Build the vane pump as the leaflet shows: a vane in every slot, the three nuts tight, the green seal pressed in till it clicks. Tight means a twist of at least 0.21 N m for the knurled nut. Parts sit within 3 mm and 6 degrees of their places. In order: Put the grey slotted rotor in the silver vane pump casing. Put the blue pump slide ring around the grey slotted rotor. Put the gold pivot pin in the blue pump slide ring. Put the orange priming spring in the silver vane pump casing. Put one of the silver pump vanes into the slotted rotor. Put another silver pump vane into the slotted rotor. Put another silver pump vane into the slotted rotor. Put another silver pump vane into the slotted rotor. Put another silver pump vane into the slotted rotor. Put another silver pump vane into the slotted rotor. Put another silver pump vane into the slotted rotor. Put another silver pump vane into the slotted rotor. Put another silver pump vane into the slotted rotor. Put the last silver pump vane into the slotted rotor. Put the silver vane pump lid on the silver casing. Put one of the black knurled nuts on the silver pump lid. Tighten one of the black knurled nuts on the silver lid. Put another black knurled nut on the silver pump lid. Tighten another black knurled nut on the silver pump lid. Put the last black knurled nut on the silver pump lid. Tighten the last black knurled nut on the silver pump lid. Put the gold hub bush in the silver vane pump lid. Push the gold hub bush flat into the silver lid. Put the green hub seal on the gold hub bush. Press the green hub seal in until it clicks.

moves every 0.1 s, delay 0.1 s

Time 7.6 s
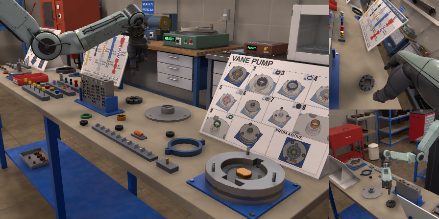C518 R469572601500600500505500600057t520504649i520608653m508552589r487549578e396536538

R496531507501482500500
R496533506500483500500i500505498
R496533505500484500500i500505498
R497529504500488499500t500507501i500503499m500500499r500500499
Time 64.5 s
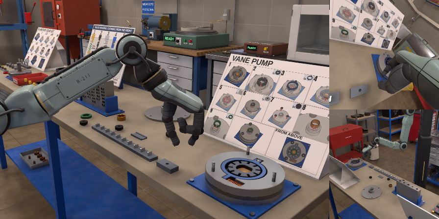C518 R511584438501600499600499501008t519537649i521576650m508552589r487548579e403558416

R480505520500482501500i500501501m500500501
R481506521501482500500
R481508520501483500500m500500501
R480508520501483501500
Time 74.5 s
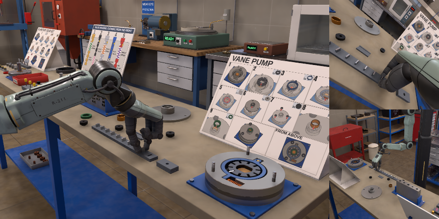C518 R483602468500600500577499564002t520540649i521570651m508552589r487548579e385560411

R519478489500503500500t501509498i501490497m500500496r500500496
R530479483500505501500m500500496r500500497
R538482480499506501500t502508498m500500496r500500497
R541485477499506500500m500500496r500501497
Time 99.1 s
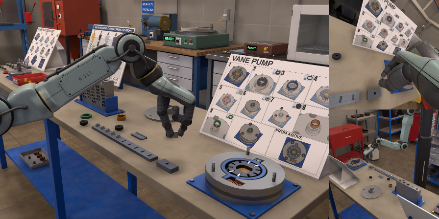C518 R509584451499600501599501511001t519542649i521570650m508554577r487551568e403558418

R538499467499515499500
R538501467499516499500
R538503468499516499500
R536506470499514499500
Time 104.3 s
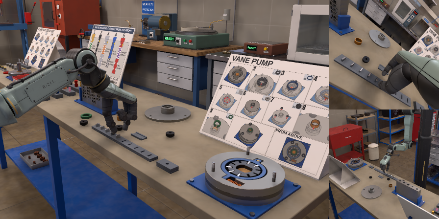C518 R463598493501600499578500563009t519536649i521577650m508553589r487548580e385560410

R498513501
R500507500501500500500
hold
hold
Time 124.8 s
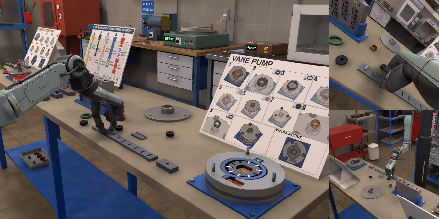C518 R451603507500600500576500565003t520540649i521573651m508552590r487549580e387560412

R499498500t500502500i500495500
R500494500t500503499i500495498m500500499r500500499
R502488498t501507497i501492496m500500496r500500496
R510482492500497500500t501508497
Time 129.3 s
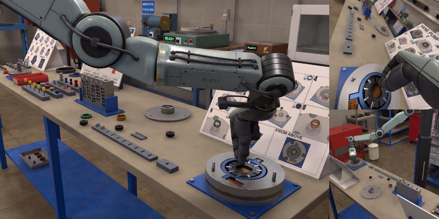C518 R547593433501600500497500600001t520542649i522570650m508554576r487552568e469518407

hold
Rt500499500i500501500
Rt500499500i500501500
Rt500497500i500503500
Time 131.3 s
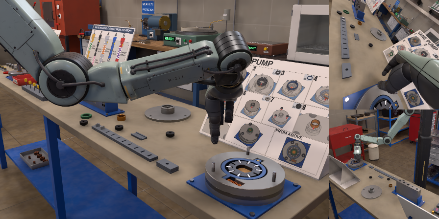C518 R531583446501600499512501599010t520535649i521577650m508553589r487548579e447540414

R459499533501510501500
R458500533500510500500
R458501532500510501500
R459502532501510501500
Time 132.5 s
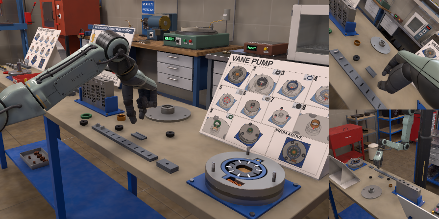C518 R476586489500600499557500582010t520536649i521577650m508553589r487548579e396559418

R460510532501510500500
R460512531501510500500
R462515530501509500500
R464518528501509501500
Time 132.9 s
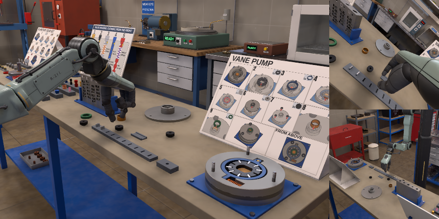C518 R459590503501600500569500572010t520536649i521577650m508553589r487548579e389560415

R472520522500507501500
R482521514500504500500
R491519507501502500500
R497514501
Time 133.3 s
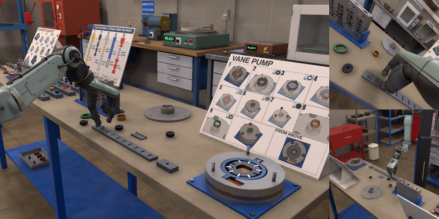C518 R446599513501600499577500564010t520536649i521577650m508553589r487548579e388560415

R500508499
R500503500
hold
hold
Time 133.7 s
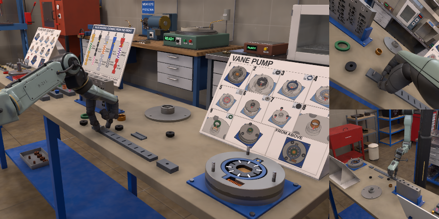C518 R446603514501600500577499564010t520535649i521577650m508553589r487548579e388560414

Rt500503499
Rt500506499i501496500
Rt500506499
Ri501496500
R500499500t500503500i500496500
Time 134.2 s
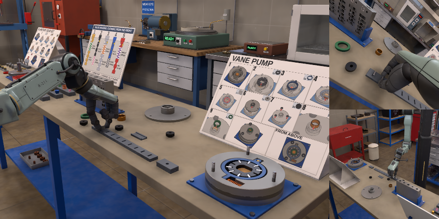C518 R445603514501600500577499564003t520540648i522573650m508553589r487548579e388560414

R500498500t500498500i500496500
R501493500i500498500
R502488498500501500500t500503499i500497499m500500499
R509482491500504500500t501509498i501495498m500500496r500500497
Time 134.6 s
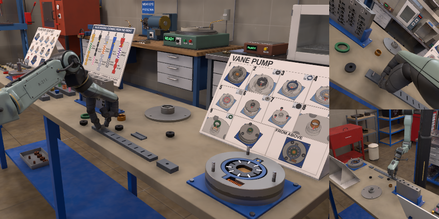C518 R446601514501600500577499564004t520539648i522571650m508553589r487548579e388560414

R518479483500508501500i501494498r500500496
R528480475500512501500m500500496
R534482470499515500500t500506499i501493498m500500496r500500496
R537485468499516500500m500500496
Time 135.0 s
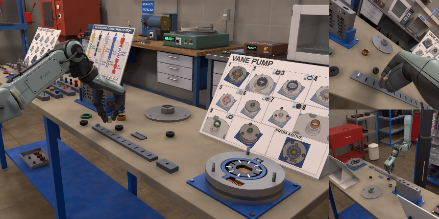C518 R455592505500600501585500552001t520542648i522570650m508553585r487548576e388560415

R537487467499516499500m500500496r500500497
R538490466499516499500m500500496r500501497
R538491466499517499500
R538492466499517500500t501507498i500494498m500500497r500501497
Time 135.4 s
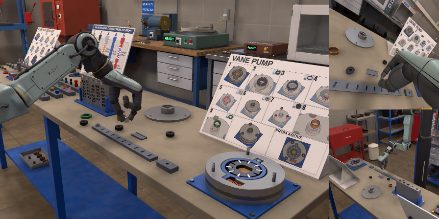C518 R472587490500600501596500529001t519541649i522570650m508553580r487549571e390560416

R539492466499517500500m500500497r500501497
R539494466499517499500
R539494466499517499500
R539495465499517499500i501494498m500501499r500502499
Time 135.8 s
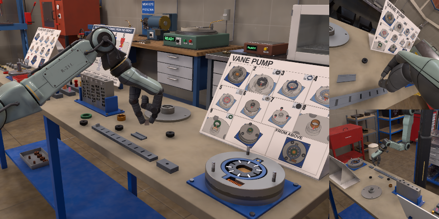C518 R489584475500600501600500504001t519541649i521570650m508553577r487550568e395559419

R539496465499517499500
R539496466499517499500
R539497466499517500500
R539498466499517500500
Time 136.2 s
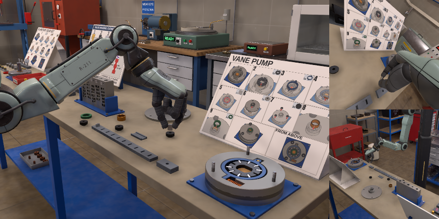C518 R506582459500600500598500478001t519541649i522570650m508554576r487552567e404558422

R539498466499516499500
R539499465499517499500
R539500465499517499500
R539501465499517499500
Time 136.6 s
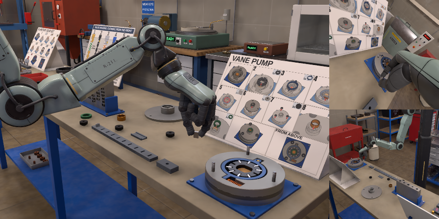C518 R523581444499600500589501454001t519541649i522570650m508554576r487552567e417554424

R539503466500517499500
R539504466499517499500
R539506466499516499500
R537510468499515499500
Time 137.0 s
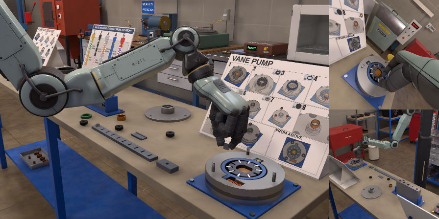C518 R540583428500600500574500433001t519541649i522570650m508554576r487552567e432548424

R532513472500514499500
R522515481500510499500
R512514489499505499500
R505509496499502499500
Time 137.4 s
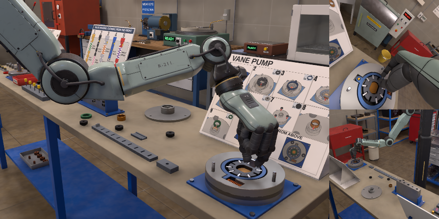C518 R552589417499600500561501421001t519541649i522570650m508554576r487552567e445541423

hold
hold
hold
R501503500
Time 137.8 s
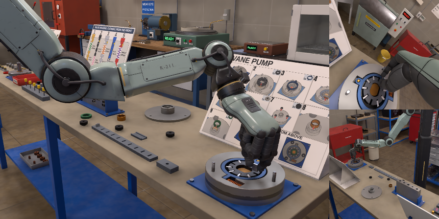C518 R553590417500600500560500420001t519541649i522570650m508554576r487552567e446540423

R502505499
R502506499
R501506500
hold
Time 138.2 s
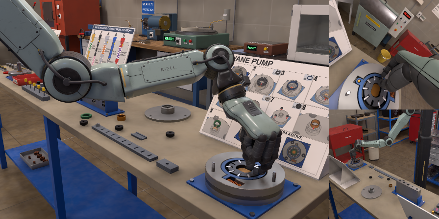C518 R553593417500600500560500420001t519542649i522570650m508554576r487552567e447540423

hold
hold
Rt501503499i501497499
Rt500499500i500499500
Ri500501500
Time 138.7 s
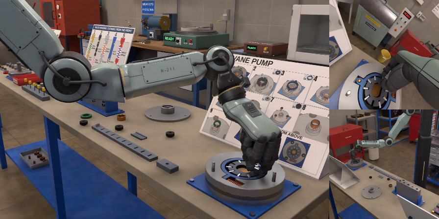C518 R553593417500600500560500420001t519542648i522570650m508554576r487552567e447540423

hold
Rt500499500i500501500
Ri500501500
Rt500497500i499503500
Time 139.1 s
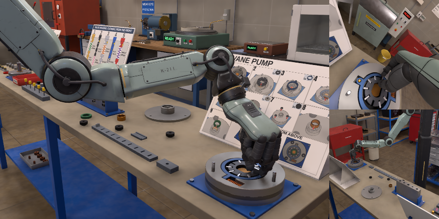C518 R553593417500600500560500420004t519540649i522572650m508554576r487552567e447540423

hold
Rt500497500m500498504r500498504
Ri500502500m500499504r500499506
R498495501r500499506
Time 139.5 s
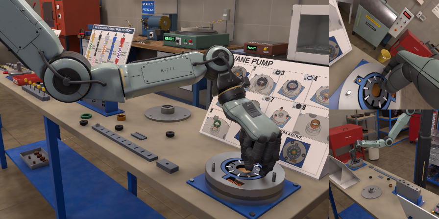C518 R553593417500600500560500420008t519537649i521574650m508554577r487551568e447540423

R495486504500499500500m500500503r500499505
R487480512500495500500r500498504
R475481522500490500500m500497505r500498504
R467485530500486500500m500498505r500499504
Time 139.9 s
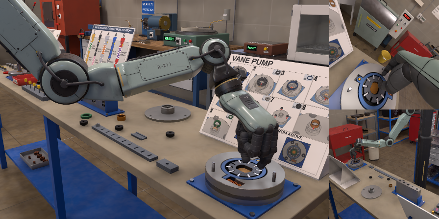C518 R550588419501600500563499422009t519536649i521576650m508553581r487549576e444542424

R463489534500484501500
R462493534500484501500m500500503
R462496535501484501500m500501502
R461498535501484501500m500501502
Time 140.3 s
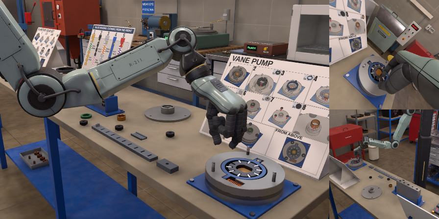C518 R535582434501600499579499438008t519536649i521576650m508550586r487548579e429550425

R461499535500484501500m500501502
R461499535500484501500m500501502
R461500535500484501500
R461501535501484501500
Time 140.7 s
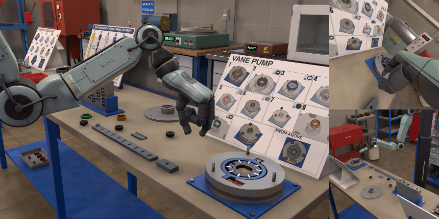C518 R518581449501600499591499459008t519536649i521576650m508551589r487548579e415555425

R461502536501484501500
R461503536501484501500
R461503536501484501500
R461503535500484501500
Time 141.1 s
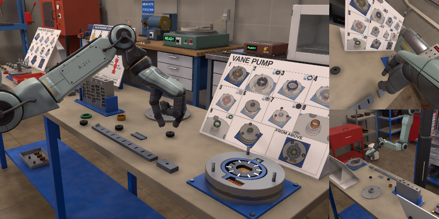C518 R500582465501600500598499482009t519536649i521576650m508552589r487548579e403558423

R461504535500484501500
R461505536501483501500
R461505535501483501500
R461507535501484501500
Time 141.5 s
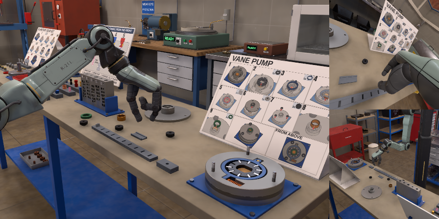C518 R483583481501600499600499507009t519536649i521576650m508552589r487548579e395559420

R462507535501484501500
R462508535501484501500
R461509536501484501500
R461510535501484501500
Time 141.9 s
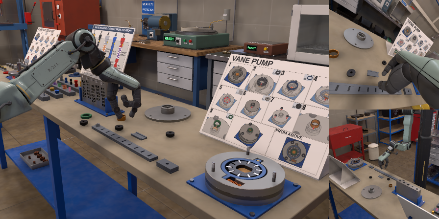C518 R466586496501600500595499531009t519536649i521576650m508552589r487548579e391560418

R462512535500484501500
R463515534500484501500
R464518533501485501500
R469520527501488501500
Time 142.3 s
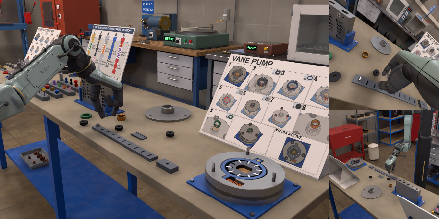C518 R450591511501600499585500553009t519536649i521576650m508552589r487548579e390560418

R479522518501491501500
R489521510501495501500
R496517504501498501500
R499510501
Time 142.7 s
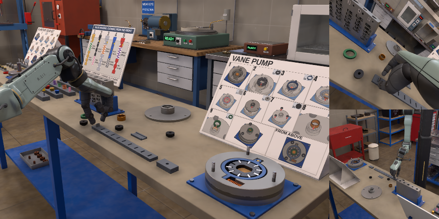C518 R440600520500600499577500564009t519536649i521576650m508552589r487548579e389560419

R500504500
hold
hold
R500501500t501502500i500499500
Rt500505500i500496500
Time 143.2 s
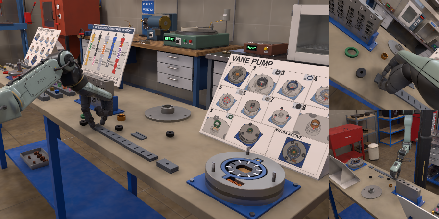C518 R440603520500600500577500564009t519536649i521576650m508552589r487548579e389560418

hold
R500499500t500504500i500496500
Rt500504500i500496500
R500498500t500504500i500495500
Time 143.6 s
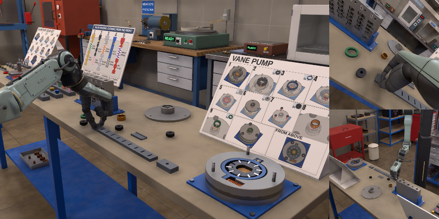C518 R440603520500600500577500564002t519541649i521573650m508552589r487548579e389560418

R500493499t500502499i500498499
R502487498500501500500t501505498i501494498m500501497r500500498
R511481491500505500500t501507497i501493497m500500496r500500496
R520478483500509500500t501508498
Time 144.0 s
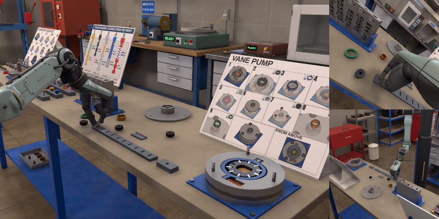C518 R440600520500600500577500564001t519542649i521571650m508552589r487548579e389560418

R528480475500513500500m500500496r500500496
R535483470499516500500m500500496r500500497
R538485467499517500500m500500496r500500497
R539487467500518500500m500500496r500501497
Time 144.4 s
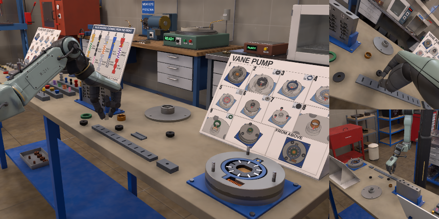C518 R452591510499600501588500548000t519542648i521571650m508553583r487548574e390560418

R539490466499518499500
R539491466499518499500m500500496r500501497
R540492466499518499500
R540493466499518499500m500501497r500501497
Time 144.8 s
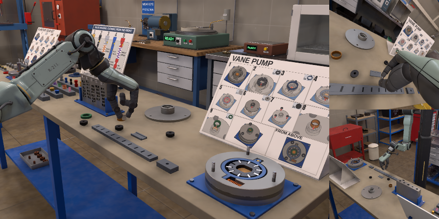C518 R469586494499600501597500523000t519542648i521571650m508553579r487549571e392559419

R540494466499518500500
R540495466499518500500
R540495466499519499500m500501499r500501499
R540496465499519499500
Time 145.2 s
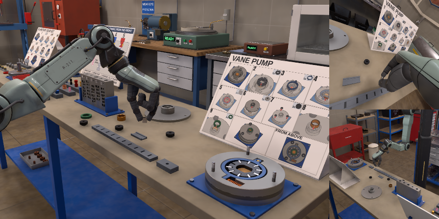C518 R487583479499600501600501496001t519542648i521571650m508554576r487550568e398559422

R540497465499518499500
R540498465499518499500
R540498466499518499500
R541499466499519499500
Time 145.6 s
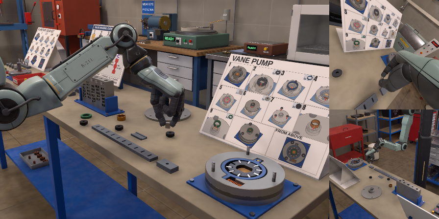C518 R504582463499600501595501468001t519542648i521571650m508554576r487551567e407557425

R541501466499519499500
R540502466499518499500
R540503466499518499500
R540505466499518499500
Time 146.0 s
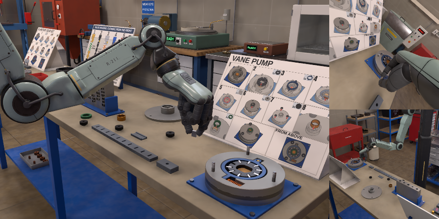C518 R522582448500600501582501443001t519542648i521571650m508554576r487551567e420553428

R538509467499517499500
R534513471499515499500
R523515480499511499500
R513514489500506499500
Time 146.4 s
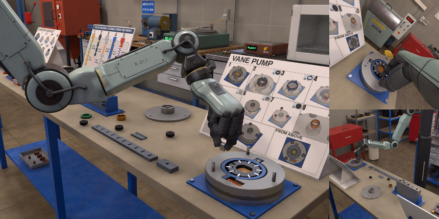C518 R538586434500600500565500424001t519542648i521571650m508554576r487551567e435546428

R505509496
hold
R500500500499500500500
hold
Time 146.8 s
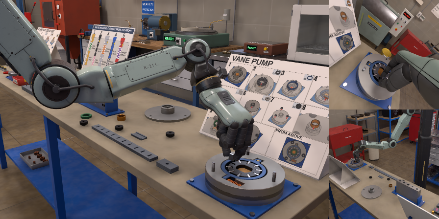C518 R541590431500600500561500421001t519542648i521571650m508554576r487551567e438545428

hold
R502503500500500499500
R503506500
R502506500
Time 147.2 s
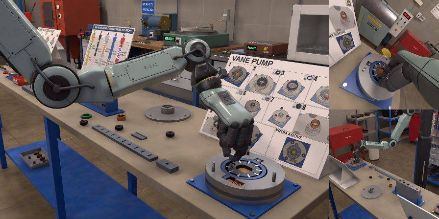C518 R542591431500600500561499421001t519542648i521571650m508554576r487551567e438545428

R501505500
hold
R500501500501499500500
R500500500
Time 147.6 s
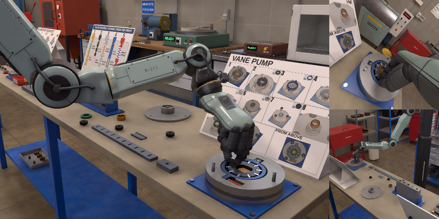C518 R542593431501600500561499421001t519542648i521571650m508554576r487551567e438545428

R500500500500500500500
Rt501505499i501495499
Rt500502500i500498500
Rt500499500i500501500
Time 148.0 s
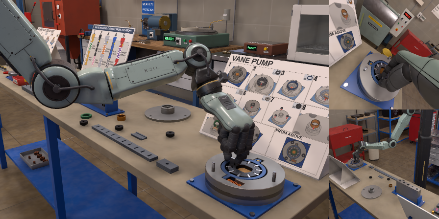C518 R542593431501600500561500421001t519542649i521571650m508554576r487551567e438545428

hold
Ri500501500
Rt500499500i500501500
Rt500497500i499503500
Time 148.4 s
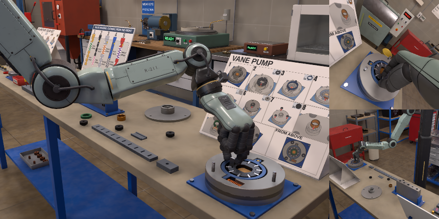C518 R542593431501600500561500421003t519541649i521572650m508554576r487551567e438545428

hold
hold
Ri500499500
R499498500t500497500i500499500
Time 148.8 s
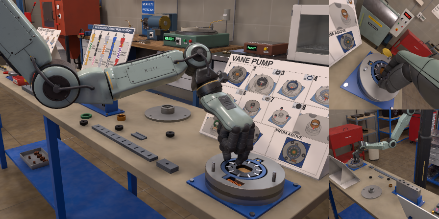C518 R542593431501600500561500421006t519539648i521575650m508554576r487551567e438545428

R499492500
R500484500m500500502r500499503
R501480500i500501500m500496505r500499506
R500480500m500499507r500499506
